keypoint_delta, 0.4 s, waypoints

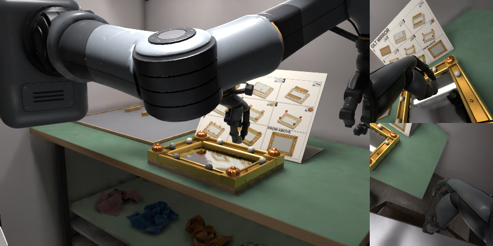R 290 165 592, -34 90 -26, 71 43 55, 28, tips 17 16 108, 27 77 109, 6 44 74, -13 40 66. L 151 285 977, 1 100 1, -54 2 -84, 5, tips 17 -31 123, 25 -61 124, 6 -45 64, -14 -43 56. Base. Camera 393, 0 25 97, 100 -1 0

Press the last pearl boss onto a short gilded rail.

R500500499497498498504502503t501499500i500500500m500500499r500500500 L508502455504500505498500496t502491498i499509497m500500500r500500500 B500500500
